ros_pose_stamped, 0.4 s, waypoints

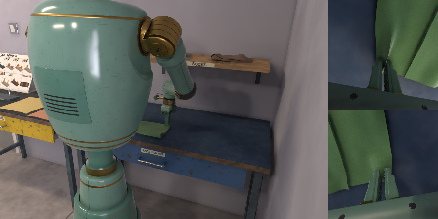R 496 -95 807, 1 7 -100, 100 1 1, 8. L 488 114 796, 0 -7 -100, -100 0 0, 6. Base. Camera -708 -538 1390, 87 33 -36, 36 -93 2
right_pose: {position: {x: 0.4956, y: -0.0950, z: 0.8071}, orientation: {x: -0.704, y: -0.709, z: -0.027, w: 0.021}}
right_gripper: {position: 0.0080}
left_pose: {position: {x: 0.4883, y: 0.1142, z: 0.7965}, orientation: {x: 0.707, y: -0.706, z: 0.026, w: 0.025}}
left_gripper: {position: 0.0062}
base: {forward: 0.0000, left: 0.0000, turn_left: 0.000}

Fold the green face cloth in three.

right_pose: {position: {x: 0.4725, y: -0.0965, z: 0.8360}, orientation: {x: -0.703, y: -0.708, z: -0.065, w: -0.013}}
right_gripper: {position: 0.0056}
left_pose: {position: {x: 0.4748, y: 0.1147, z: 0.8150}, orientation: {x: 0.705, y: -0.706, z: 0.065, w: -0.021}}
left_gripper: {position: 0.0000}
base: {forward: -0.0002, left: -0.0003, turn_left: -0.001}
